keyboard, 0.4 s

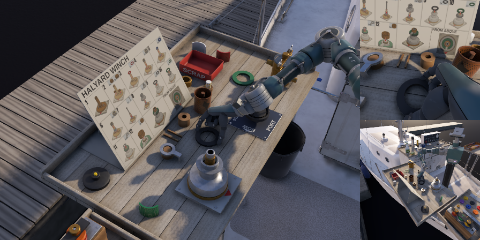R 112 1081 1006, -35 85 -40, -76 0 66, 57, tips 16 -3 125, 15 94 126, 7 44 64, -10 41 57, -21 41 51. Base. Camera 1094, 1 71 71, 100 -1 0

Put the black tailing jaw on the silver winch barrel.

> r45 s24 q1 x15 ring 0 2 -1
